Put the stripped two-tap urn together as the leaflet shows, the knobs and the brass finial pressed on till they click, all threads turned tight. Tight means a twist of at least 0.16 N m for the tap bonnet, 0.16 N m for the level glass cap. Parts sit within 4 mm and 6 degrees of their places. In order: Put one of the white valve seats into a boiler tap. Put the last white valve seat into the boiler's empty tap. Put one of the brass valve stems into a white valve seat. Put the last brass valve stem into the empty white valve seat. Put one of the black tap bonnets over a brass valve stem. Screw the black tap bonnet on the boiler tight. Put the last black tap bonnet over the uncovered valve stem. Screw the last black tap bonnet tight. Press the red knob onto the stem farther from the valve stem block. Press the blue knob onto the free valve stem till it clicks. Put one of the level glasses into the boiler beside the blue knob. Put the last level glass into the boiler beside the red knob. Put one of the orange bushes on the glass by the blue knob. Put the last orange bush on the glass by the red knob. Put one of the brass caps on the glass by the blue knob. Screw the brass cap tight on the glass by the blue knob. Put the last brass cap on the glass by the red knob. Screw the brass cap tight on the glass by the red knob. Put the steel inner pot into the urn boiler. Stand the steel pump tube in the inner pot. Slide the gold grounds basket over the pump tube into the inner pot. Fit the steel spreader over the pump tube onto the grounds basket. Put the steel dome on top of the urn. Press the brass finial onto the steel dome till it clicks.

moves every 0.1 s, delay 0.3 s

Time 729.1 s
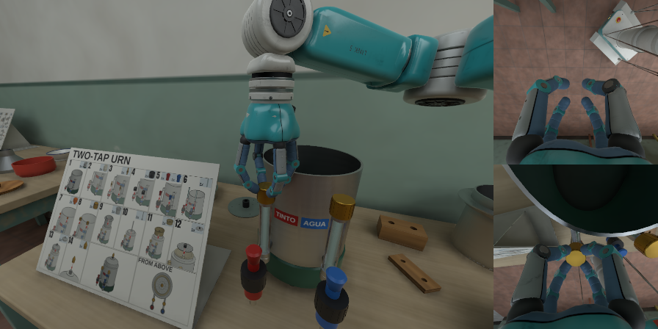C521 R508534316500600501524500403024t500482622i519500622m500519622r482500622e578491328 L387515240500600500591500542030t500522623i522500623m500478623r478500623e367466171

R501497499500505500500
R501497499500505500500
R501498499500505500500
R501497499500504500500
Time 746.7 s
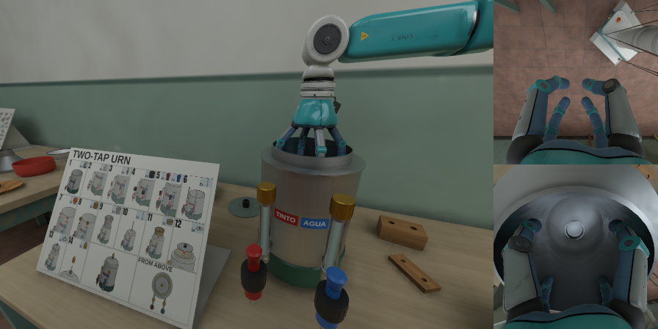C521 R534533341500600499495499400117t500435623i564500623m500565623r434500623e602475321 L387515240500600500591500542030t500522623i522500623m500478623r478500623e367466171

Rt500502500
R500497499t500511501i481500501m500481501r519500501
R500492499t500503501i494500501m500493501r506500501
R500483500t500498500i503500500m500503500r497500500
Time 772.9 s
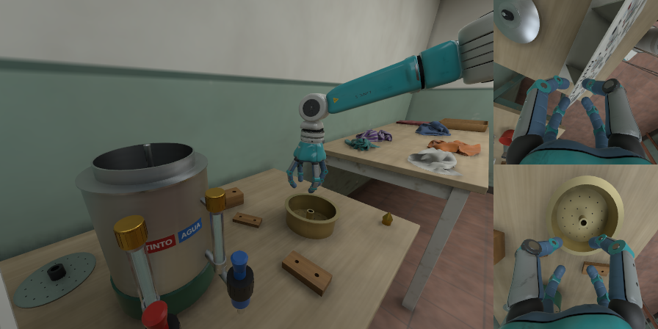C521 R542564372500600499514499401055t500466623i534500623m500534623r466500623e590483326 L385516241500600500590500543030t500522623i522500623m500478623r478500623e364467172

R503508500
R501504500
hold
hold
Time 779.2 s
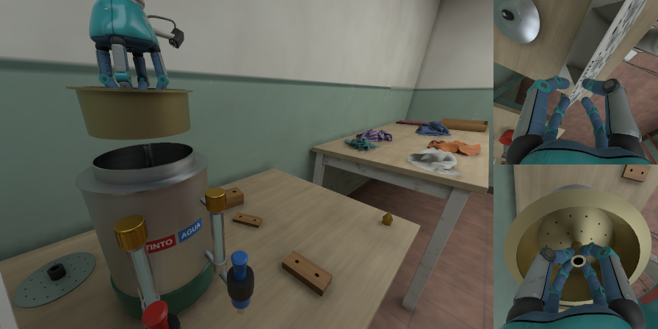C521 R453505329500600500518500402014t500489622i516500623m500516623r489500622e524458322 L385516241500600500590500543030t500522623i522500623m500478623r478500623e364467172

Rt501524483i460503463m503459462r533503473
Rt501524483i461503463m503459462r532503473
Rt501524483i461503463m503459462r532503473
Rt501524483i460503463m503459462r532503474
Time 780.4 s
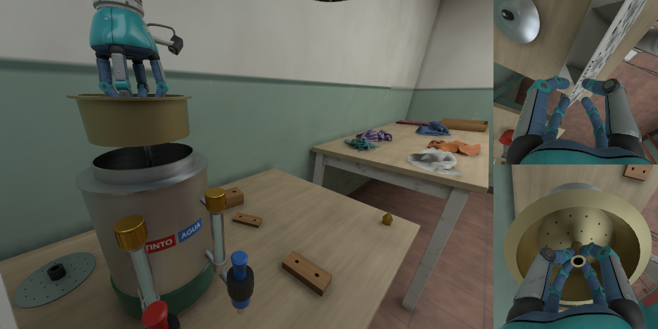C521 R453507329501600499518499402014t500489622i516500623m500516623r488500622e524459322 L385516241500600500590500543030t500522623i522500623m500478623r478500623e364467172

R500503499t501524484i461503463m503459462r532504475
R501502499t501523484i461503463m503459462r532504475
R501502499t501523484i461503463m503459462r532504475
R501502500t501523484i461503463m503459462r532504475
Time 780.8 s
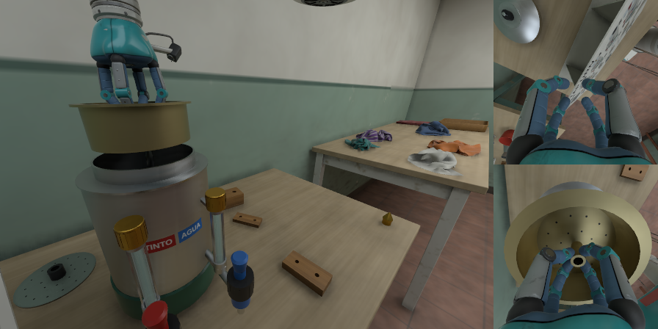C521 R452509329504600497518496402014t500489622i516500623m500516623r488500622e522461321 L385516241500600500590500543030t500522623i522500623m500478623r478500623e364467172

R500502499t501523484i461503463m503459462r532504475
R500501499t501523484i461503463m503459462r531504475
R501501499t501523484i461503463m503459461r531504475
R501502499t501523484i461503463m503459461r531504475
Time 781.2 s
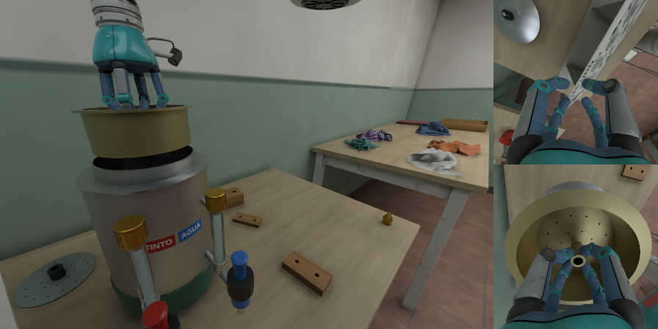C521 R452511329504600497518496402014t500489622i516500623m500516623r488500622e522462321 L385516241500600500590500543030t500522623i522500623m500478623r478500623e364467172

R500503499t501523484i461503463m503459462r531504476
R500503499t501523484i461503463m503459462r531504476
R500502499t502523485i461504463m503459462r531505476
R501501499t502523485i461504463m504459462r531505476
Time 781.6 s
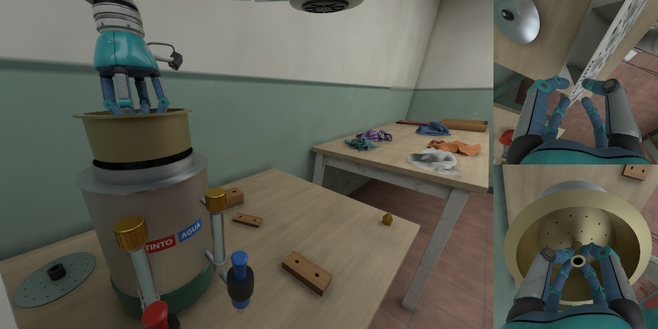C521 R452513329504600497518496402014t500489622i516500623m500516623r488500622e522463321 L385516241500600500590500543030t500522623i522500623m500478623r478500623e364467172

R501501499t502523485i461504463m504459462r531505476
R501501499t502523484i461504463m504459461r531505476
R501501499t502523484i461504462m504459461r531505476
R501502499t502523484i461504462m504459461r531505476
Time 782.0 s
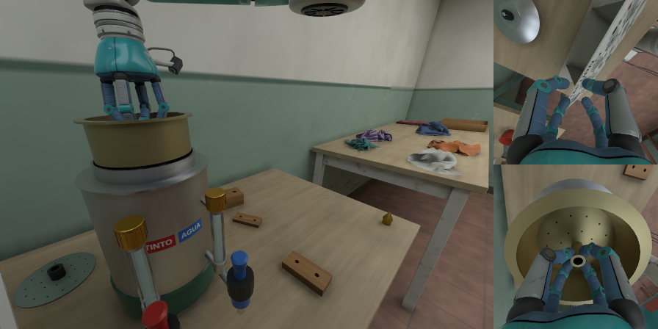C521 R452515329504600497518496402015t500488623i516500623m500516623r488500622e522464322 L385516241500600500590500543030t500522623i522500623m500478623r478500623e364467172

R500502500t502523484i461504462m504459461r531505476
R500502500t502523485i461504463m504459462r531505477
R501503499t502523485i461504463m504459462r531505477
R501504498t502523484i461504462m504459461r531505476
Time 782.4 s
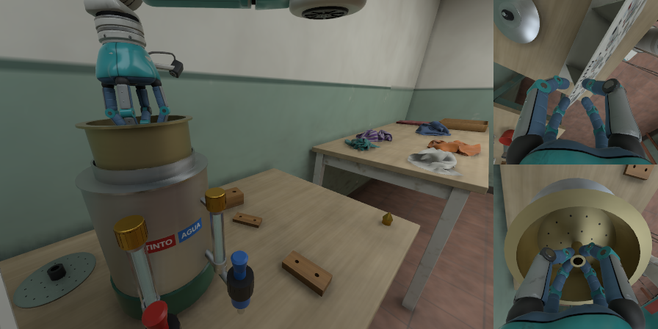C521 R452516329504600497518496402015t500488623i516500623m500516623r488500622e522464322 L385516241500600500590500543030t500522623i522500623m500478623r478500623e364467172

R501504499t502523484i461504463m504459461r531505476
R500503499t502523485i461504463m504459461r531505476
R500503499t502523485i461504463m504459461r531505476
R500503499t502523485i461504463m504459461r531505476
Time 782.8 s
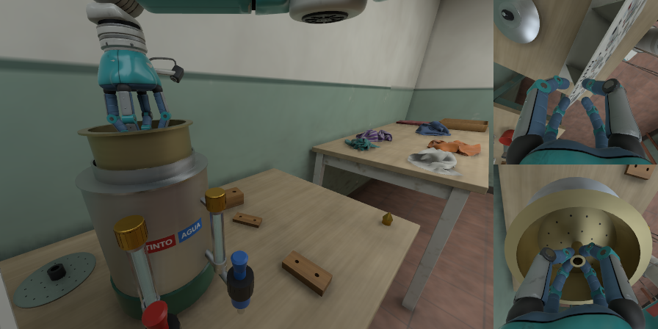C521 R452518329504600497518496402015t500488623i516500622m500516623r488500622e522466322 L385516241500600500590500543030t500522623i522500623m500478623r478500623e364467172

R501504499t502523485i461504463m504459461r531505476
R501504499t502523485i461504463m504459462r531505477
R501504499t502523485i461504463m504459461r531505477
R500503499t502523485i461504463m504459461r531505477
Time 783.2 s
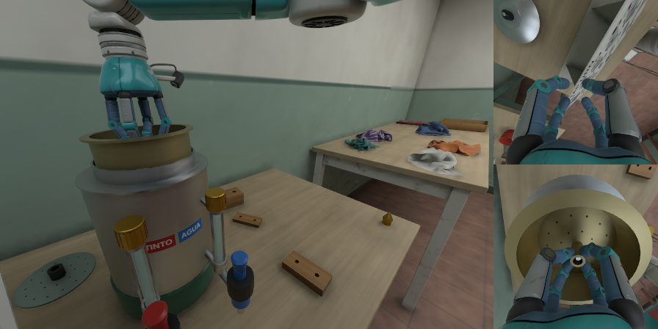C521 R452521329504600497518496402015t500488623i516500622m500516623r488500622e522467322 L385516241500600500590500543030t500522623i522500623m500478623r478500623e364467172

R500503499t502523485i461504463m504459461r531505477
R500504499t502523485i461504463m504459461r531505477
R501504499t502522485i461504463m504459461r531505477
R501503499t502522485i461504463m504459461r531506477
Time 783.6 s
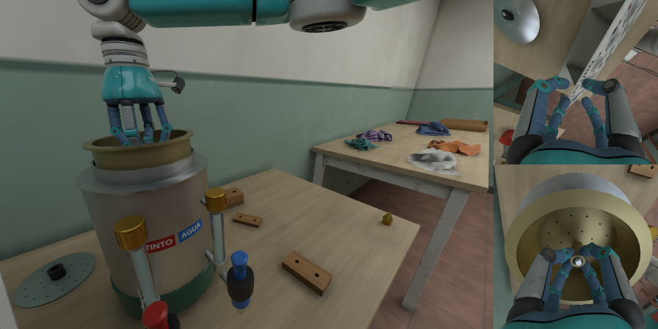C521 R452523329504600497518496402015t500488623i516500622m500516623r488500622e522468322 L385516241500600500590500543030t500522623i522500623m500478623r478500623e364467172

R501503500t502522485i461504463m504459461r530506477
R500504499t502522485i461504463m504459461r530506477
R500504499t502522485i461504463m504459461r530506477
R501504499t502522485i461504463m504459461r530506477
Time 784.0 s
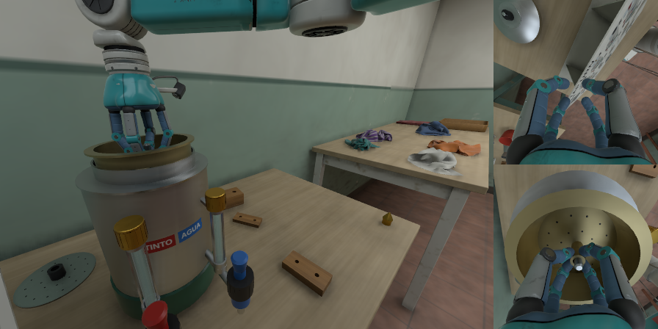C521 R452526329504600497518496402015t500488623i515500622m500516623r488500622e522469322 L385516241500600500590500543030t500522623i522500623m500478623r478500623e364467172

R501504499t502522485i461504463m504459461r530506477
R500503499t502522485i461504463m504459461r530506477
R500501499t502522485i461504463m504459461r530506477
R501501500t502522485i461504463m504459461r530506477
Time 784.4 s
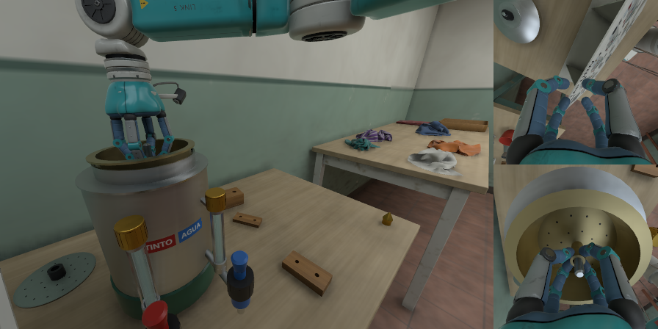C521 R453528329504600497518496402015t500488623i515500622m500516623r488500622e522471322 L385516241500600500590500543030t500522623i522500623m500478623r478500623e364467172

R501502500t502522485i461504463m504459461r530506477
R501502499t502522486i461504463m504459461r530506478
R501498499t502522486i461504463m504459461r530506478
Rt502522486i461505463m504459461r530506478
